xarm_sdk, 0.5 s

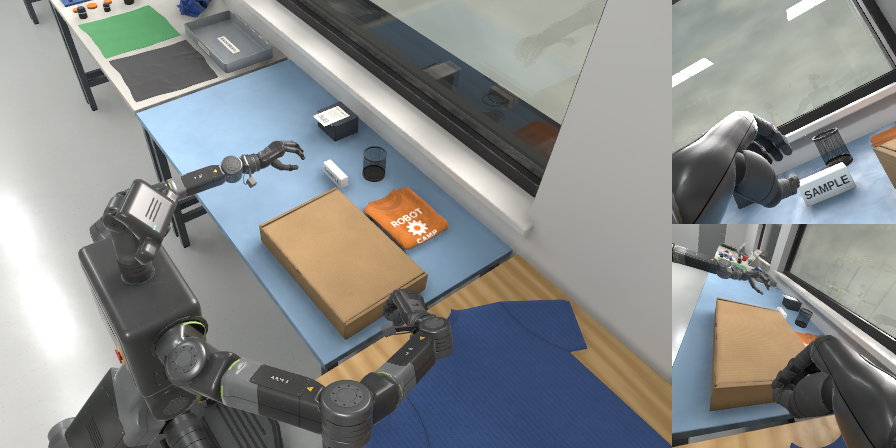R 507 -261 172, -11 44 -89, 50 80 33, 0, tips 15 41 124, 21 51 126, 4 50 125, -12 51 122, -27 53 109. L 655 400 126, 77 -23 -59, -61 -3 -79, 26, tips 15 -26 124, 21 -67 125, 4 -68 125, -13 -68 122, -28 -69 110. Base. Camera -73 -852 1385, 39 55 -74, 82 -57 1
right.set_servo_cartesian([507.1, -261.5, 172.0, 159.7, -18.0, 154.3])
right.set_gripper_position(0)
right.move_thumb(14.7, 41.3, 123.9)
right.move_index(21.0, 51.2, 125.8)
right.move_middle(4.1, 49.9, 125.3)
right.move_ring(-12.1, 51.3, 121.9)
right.move_little(-27.3, 53.4, 109.5)
left.set_servo_cartesian([654.8, 400.1, 126.3, -127.0, -9.2, -99.5])
left.set_gripper_position(227)
left.move_thumb(14.5, -26.5, 124.2)
left.move_index(21.4, -66.8, 125.2)
left.move_middle(3.8, -67.5, 125.5)
left.move_ring(-12.6, -67.9, 121.6)
left.move_little(-28.0, -69.3, 109.6)
base.move(0.0, 0.0, 0.0)

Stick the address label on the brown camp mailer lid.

right.set_servo_cartesian([507.6, -260.1, 172.0, 159.7, -18.0, 154.3])
right.set_gripper_position(2)
right.move_thumb(15.7, 44.3, 123.0)
right.move_index(20.7, 47.6, 124.7)
right.move_middle(4.2, 49.3, 125.1)
right.move_ring(-12.1, 51.9, 121.9)
right.move_little(-27.4, 53.7, 109.4)
left.set_servo_cartesian([655.5, 400.6, 125.4, -127.0, -9.3, -99.5])
left.set_gripper_position(230)
left.move_thumb(14.7, -26.6, 124.2)
left.move_index(21.3, -66.2, 125.2)
left.move_middle(3.9, -67.2, 125.5)
left.move_ring(-12.6, -67.8, 121.5)
left.move_little(-27.9, -68.8, 109.6)
base.move(37.0, 81.9, -1.0)
